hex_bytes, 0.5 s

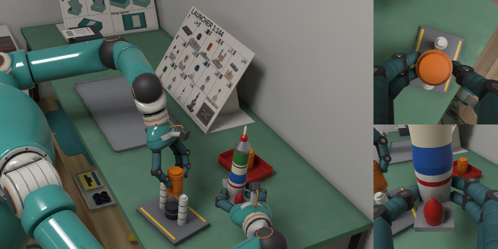R 170 812 947, -16 24 96, 99 0 17, 36, tips 0 -28 145, 12 26 146, -12 25 146. L 20 820 1003, 32 92 -23, -58 0 -82, 34, tips 0 25 145, 12 -26 146, -12 -26 147. Base. Camera 1742, 3 55 83, 100 -6 0

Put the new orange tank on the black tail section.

800800800800800800D5080080080080080080080080080073B7F99D68027F6801D7A800800800800800800800800800800800800
